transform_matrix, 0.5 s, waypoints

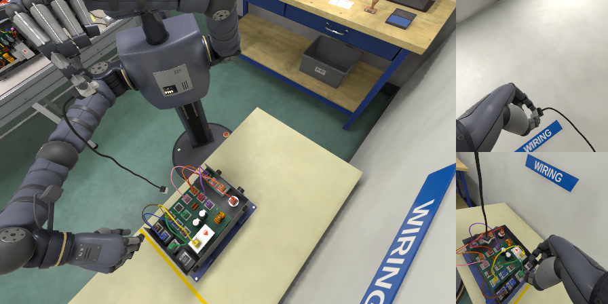R 638 -195 322, -23 15 -96, 56 83 0, 12, tips 15 28 124, 16 66 125, 6 44 74, -10 41 66, -21 39 60. L 515 -69 678, 80 22 -56, -54 -15 -83, 4, tips 15 -32 124, 16 -58 125, 7 -45 63, -11 -43 55, -22 -42 51. Base. Camera 762 62 862, -44 6 -90, 30 95 -8
right matrix: -0.800 0.555 -0.228 0.638 0.534 0.832 0.154 -0.195 0.275 0.001 -0.961 0.322; gripper: 0.012; thumb: 0.015 0.028 0.124; index: 0.016 0.066 0.125; middle: 0.006 0.044 0.074; ring: -0.010 0.041 0.066; little: -0.021 0.039 0.060
left matrix: 0.268 -0.537 0.800 0.515 -0.963 -0.149 0.222 -0.069 0.000 -0.830 -0.558 0.678; gripper: 0.004; thumb: 0.015 -0.032 0.124; index: 0.016 -0.058 0.125; middle: 0.007 -0.045 0.063; ring: -0.011 -0.043 0.055; little: -0.022 -0.042 0.051
base: 0.000 0.000 0.000

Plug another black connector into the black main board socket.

right matrix: -0.800 0.555 -0.228 0.638 0.533 0.832 0.154 -0.195 0.275 0.001 -0.961 0.322; index: 0.015 0.066 0.125; ring: -0.010 0.040 0.066
left matrix: 0.268 -0.537 0.800 0.515 -0.963 -0.150 0.222 -0.069 0.000 -0.830 -0.558 0.678; gripper: 0.000; thumb: 0.017 -0.044 0.121; index: 0.017 -0.048 0.122; ring: -0.011 -0.044 0.055
